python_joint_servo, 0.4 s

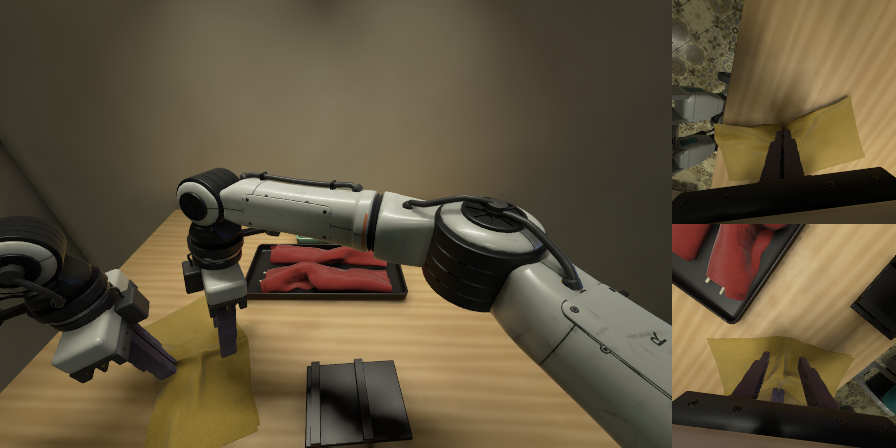R joints 92 -17 -90 56 99 -83 -47, 419 193 46, -9 15 -98, -86 -51 0, 52. L joints 83 75 -84 126 -89 82 169, 370 275 30, 7 -15 -99, 88 47 -1, 2. Torso joints 316. Base. Head 0 34. Camera 158 0 454, 82 0 -57, 0 -100 0
right.servo_j([1.599, -0.303, -1.577, 0.986, 1.734, -1.452, -0.827])
right.gripper.move(0.052)
left.servo_j([1.453, 1.308, -1.460, 2.206, -1.556, 1.425, 2.955])
left.gripper.move(0.002)
torso.move(0.316)
base.move(0.000, 0.000, 0.000)
head.move(0.000, 0.601)

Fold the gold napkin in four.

right.servo_j([1.598, -0.303, -1.578, 0.986, 1.733, -1.451, -0.827])
left.servo_j([1.451, 1.313, -1.448, 2.203, -1.541, 1.399, 2.946])
left.gripper.move(0.001)
head.move(0.001, 0.603)
